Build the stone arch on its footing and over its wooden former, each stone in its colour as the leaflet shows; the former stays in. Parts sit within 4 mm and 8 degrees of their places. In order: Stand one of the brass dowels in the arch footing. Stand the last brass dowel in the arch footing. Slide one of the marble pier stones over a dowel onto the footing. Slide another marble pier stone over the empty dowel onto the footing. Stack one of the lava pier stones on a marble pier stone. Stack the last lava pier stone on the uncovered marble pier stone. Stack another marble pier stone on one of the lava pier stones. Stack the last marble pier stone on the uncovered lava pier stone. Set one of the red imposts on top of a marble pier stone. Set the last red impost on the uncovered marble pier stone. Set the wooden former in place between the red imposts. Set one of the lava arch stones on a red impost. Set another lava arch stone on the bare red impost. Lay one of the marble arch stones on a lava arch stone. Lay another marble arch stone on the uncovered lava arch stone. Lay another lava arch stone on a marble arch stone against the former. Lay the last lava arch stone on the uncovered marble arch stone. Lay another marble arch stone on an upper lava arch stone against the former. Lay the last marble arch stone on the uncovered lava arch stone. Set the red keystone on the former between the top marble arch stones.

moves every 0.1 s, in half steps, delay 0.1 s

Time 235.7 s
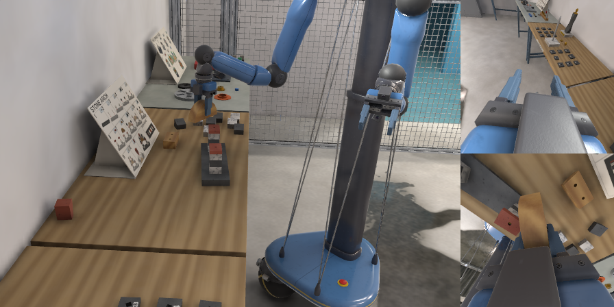C526 R476664673498600499419499559040e549630699 L596614521460538416410500543062e650634632

hold
hold
hold
hold
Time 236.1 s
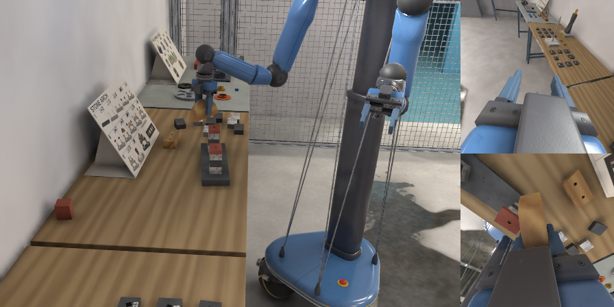C526 R477663674498600499419499559040e549630699 L597614522460537416410500543062e650634632

R503500483500492500500
R513500467500482500500
R522498449501470499500
R528498429501460499500
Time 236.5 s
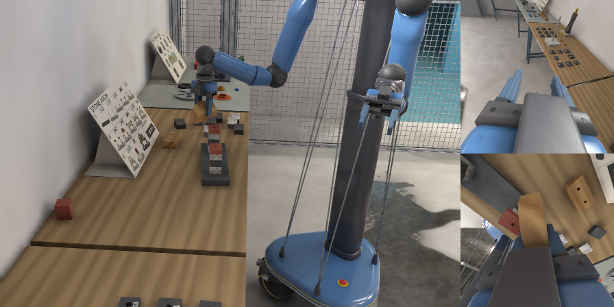C526 R477664670498600499415499553040e550630698 L596614521460538416410500543062e650634632

R532500414501452499500
R535502408501448499500
R532502411499450499500
R528500421499456499500
